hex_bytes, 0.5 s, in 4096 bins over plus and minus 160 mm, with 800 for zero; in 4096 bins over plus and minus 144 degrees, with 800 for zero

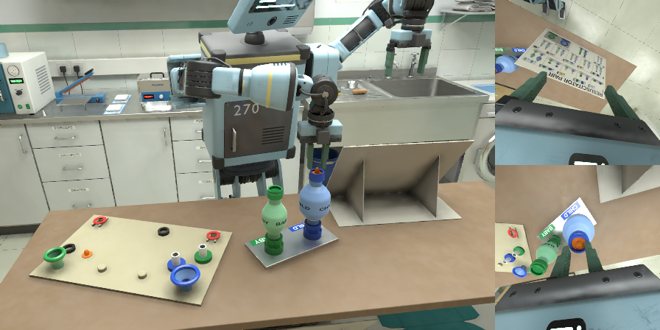R 188 444 923, 0 100 0, 100 0 8, 28. L 488 238 1159, 0 100 0, 95 0 30, 110. Base. Camera 700, 0 43 90, 100 1 0

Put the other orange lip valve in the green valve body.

7BE2FA849800800800BFC800800800800800800000800800800
